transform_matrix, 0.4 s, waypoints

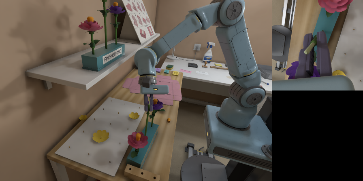R 473 317 210, -23 52 -82, 91 41 0, 6. Base. Camera 390 753 535, 25 -83 -50, -95 -32 6
matrix: -0.334 0.914 -0.232 0.473 0.751 0.407 0.521 0.317 0.570 0.000 -0.822 0.210; gripper: 0.006
base: 0.000 0.000 0.000

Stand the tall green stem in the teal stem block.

matrix: -0.334 0.914 -0.232 0.473 0.750 0.407 0.521 0.318 0.570 0.000 -0.822 0.185; gripper: 0.003
